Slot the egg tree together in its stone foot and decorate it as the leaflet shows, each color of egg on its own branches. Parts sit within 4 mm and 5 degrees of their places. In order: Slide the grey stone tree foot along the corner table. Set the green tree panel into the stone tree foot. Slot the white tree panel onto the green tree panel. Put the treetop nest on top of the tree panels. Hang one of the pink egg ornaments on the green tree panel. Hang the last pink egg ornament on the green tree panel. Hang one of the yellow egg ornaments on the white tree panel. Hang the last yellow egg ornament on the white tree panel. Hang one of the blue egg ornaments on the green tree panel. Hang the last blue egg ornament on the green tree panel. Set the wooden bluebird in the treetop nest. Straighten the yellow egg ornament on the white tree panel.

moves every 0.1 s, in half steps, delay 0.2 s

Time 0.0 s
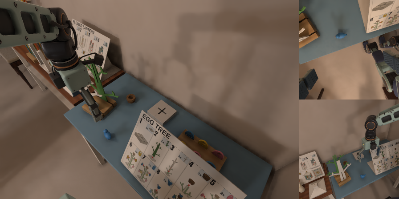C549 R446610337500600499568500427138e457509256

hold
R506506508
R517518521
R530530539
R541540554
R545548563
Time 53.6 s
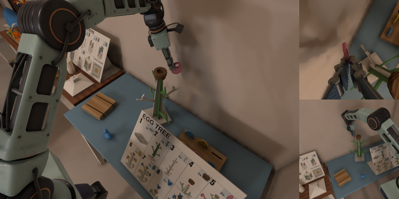C549 R523618405537593500502499400005e452537330

R423560556502480499500
R426564550502482499500
R429572542500482500500
R432578534500484500500
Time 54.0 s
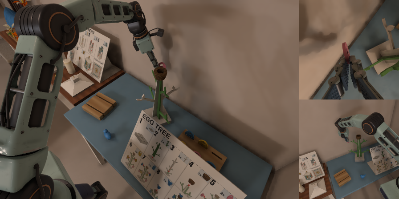C549 R506630418537593506517499401005e446541336

R436586519502484499500
R446588503502484499500
R470574479500486500500
R492558460500490500500
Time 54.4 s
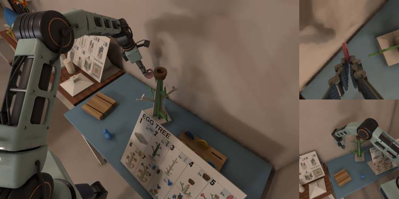C549 R491650424537592511530499405005e438547341

R505538455501494502500
R510520464
R508508480
hold
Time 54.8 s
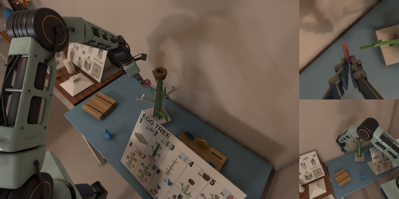C549 R491659415536592513535500406005e438544340

hold
R500500500
hold
R503500492
R508500485500498500500
R510500484
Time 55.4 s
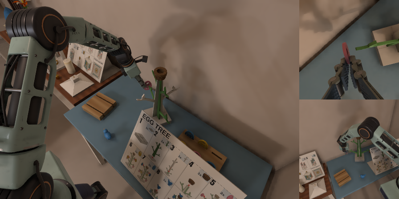C549 R491660414536592513535499406005e438544339

R508502485
R508502483
R508504479
R508510481
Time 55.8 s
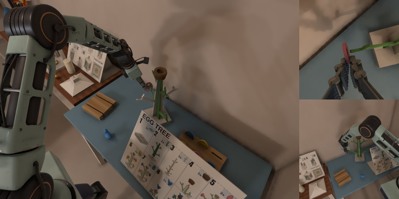C549 R493660411536592513536500407005e439542338

R506516484
R505516487
R504512489
R502508490
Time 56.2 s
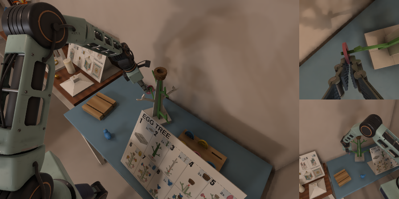C549 R494662407536592513536499407005e439541337

R503506492
R502502495
hold
R501502497
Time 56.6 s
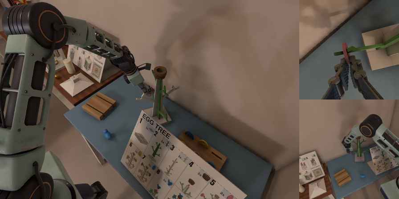C549 R495664405536592513536500407005e440541337

R501500497500500500516
hold
hold
hold
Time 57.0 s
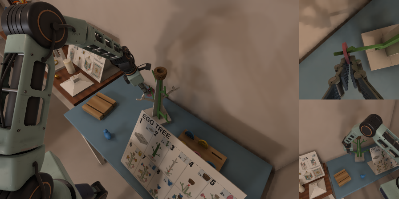C549 R495663405536592513536499407010e439541337

hold
hold
R492480497
R483456492
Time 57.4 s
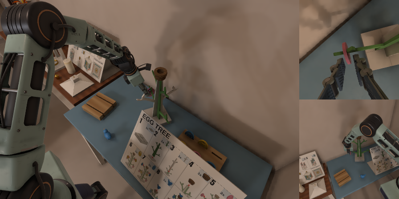C549 R495663405536592513536500407022e439541337

R473430486
R472416478500502500508
R475406465
R485406450
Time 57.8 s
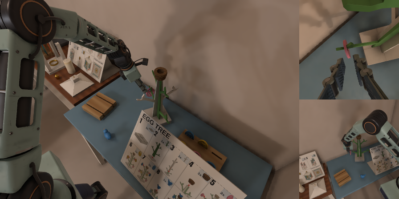C549 R490650402536592514536500407022e436532329

R497408437498500501500
R506414429
R518426421
R530434413498500501500
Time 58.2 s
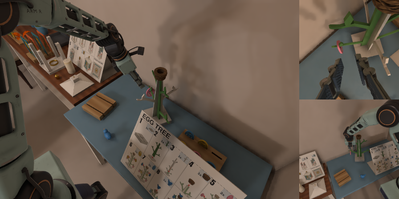C549 R488630389536592514536500407030e434519311

R541448410498492501500
R550462410497484499500
R560480412497474499500
R567494417499464498500
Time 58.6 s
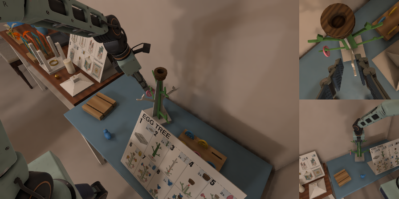C549 R496618370535592516542500409030e436510291

R571506425499458498500
R566514433499454498500
R562520444497452499500
R561522451499452498500e538504495
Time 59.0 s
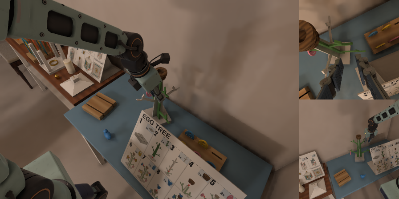C549 R509619355530592525563500423030e438508282

R556524456499450498500e550506498
R558528455499446498500e559510503
R559530457499446498500
R558534459499444498500
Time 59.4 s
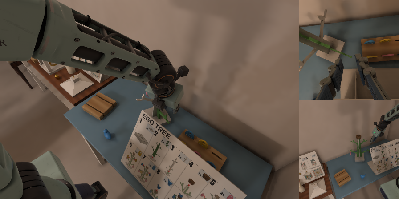C549 R521623345520592534587500450030e445509280

R558536459499442498500
R558538459500440500500
R559538461502440499500
R559540461502442499500
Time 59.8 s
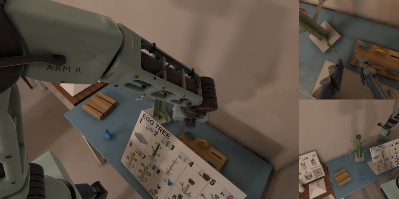C549 R535632335501592540600500496030e467516282

R557542462500442500500
R556548460500444500500
R558554459500446500500
R556564460501448497500
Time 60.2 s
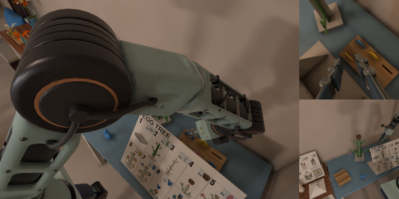C549 R546639328486591538594500534030e483525282

R550572465501452497500
R535574475500460500500
R520568486500472500500
R508556494499484498500
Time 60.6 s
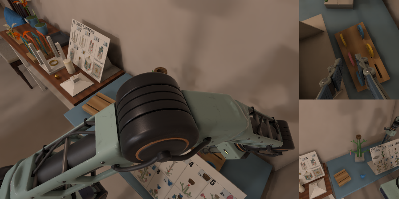C549 R557653320472591531575500567030e501543281

R504538498
R500518500
hold
hold
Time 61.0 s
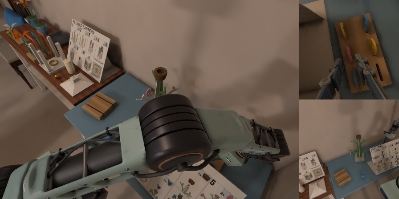C549 R559664318469591528567500574030e508554281

R500500500500500500500
hold
hold
R497510504501498502500
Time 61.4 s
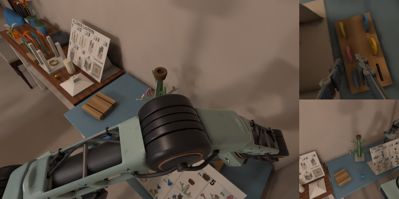C549 R559664318469591528567500574030e508553281

R496524506502498504500
R498540505
R499548503503500501500
R499546503
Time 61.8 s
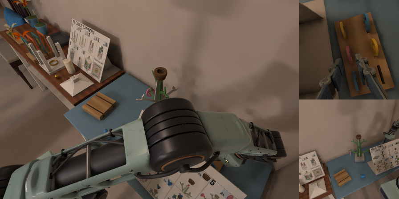C549 R558668319468590528566501575030e509556281

R500540500500500500494
R500532500
R500524500
R500512500
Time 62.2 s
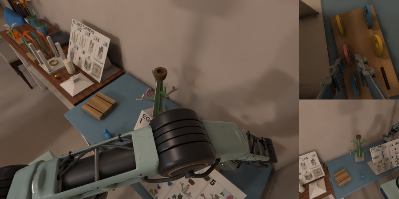C549 R558677319467590529566501575024e512562281

hold
hold
R500500500500500500476
R500500500
hold
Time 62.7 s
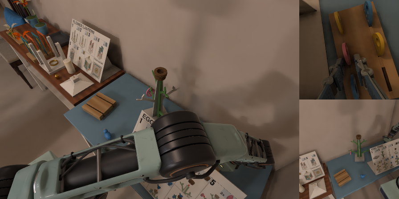C549 R558680319467590529566500575024e513564282

hold
hold
hold
hold
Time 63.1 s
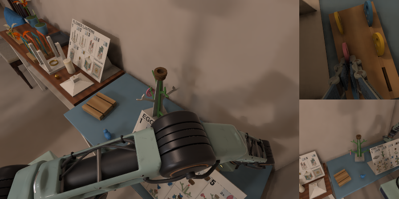C549 R558680319467590529566500575006e513564282

hold
R500478500
R500454500e485470505
R495430504499494498500
R486418513500484500500
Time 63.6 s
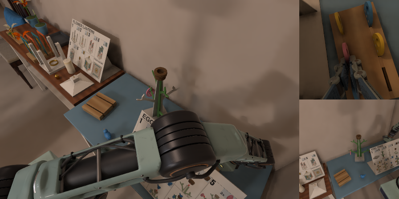C549 R558678319467590529566500575005e512563281

R470424530498468501500
R456442547498454501500
R451464554497446499500
R452478549499444498500
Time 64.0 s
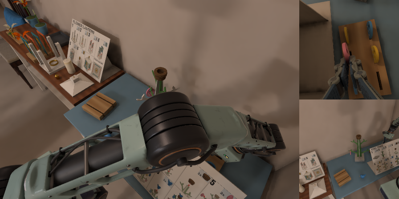C549 R554661324464591523553500585005e506552286

R457488545499442498500
R461494543499444498500
R458500547499444498500
R455504546499446498500
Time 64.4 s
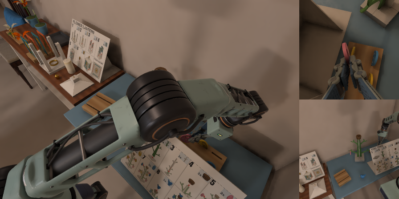C549 R545656333460591507518500598005e503552293

R457510545499452498500
R461514543500462500500
R466514536502474499500
R475512527502484499500
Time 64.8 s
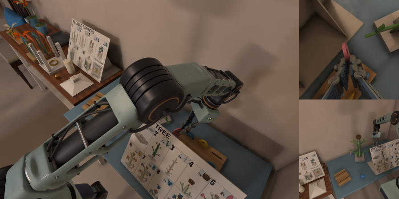C549 R535657344462592489475501597005e499553305

R487506515
R496502506
R500500500
hold
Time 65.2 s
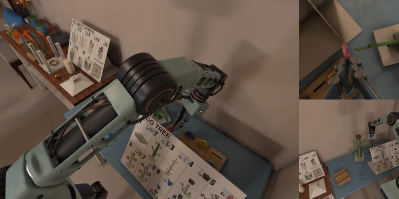C549 R530659349464592486465500594005e498554307

R498500501
R494500512
R488500521
R488502526
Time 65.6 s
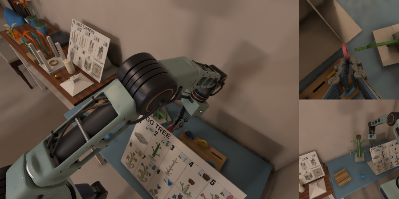C549 R530659349463592486465500594005e498554308

R490506525
R492512521
R494516516e497512517
R495514513
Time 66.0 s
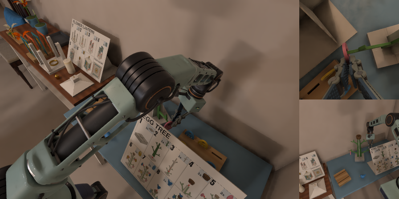C549 R528660354463592486465500594005e497555310

R496512511
R497508508
R497506508
hold
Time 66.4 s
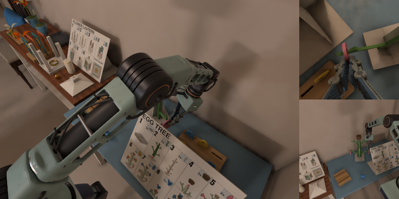C549 R527663357463592486465500594005e497558313

R497500504
hold
R499500503500498500516
hold
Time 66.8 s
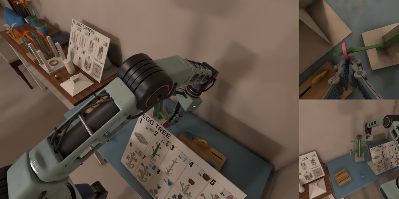C549 R526663358463592486465500594005e497558313

R500500500500500500500
hold
hold
hold
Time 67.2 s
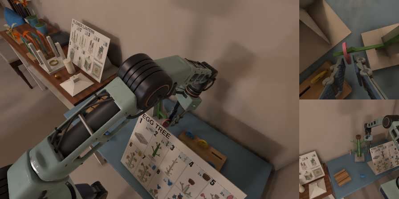C549 R526663358463592486465500594022e497558313

hold
hold
R508480503
R516460506500502500500
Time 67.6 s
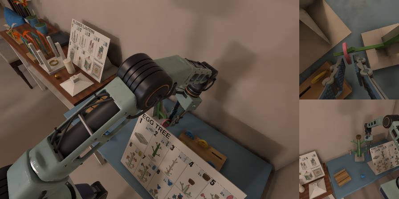C549 R526663358463592486465500594022e497558313

R525442501500510500500
R532440494499520503508
R534466473499536503500
R530500451500550504500
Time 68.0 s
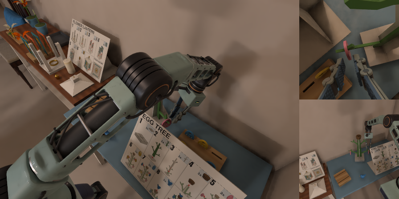C549 R530654359463592488469500595022e497556311

R524516442502558504500
R522518448502558504500
R519512451502556504500
R521510450502556504500
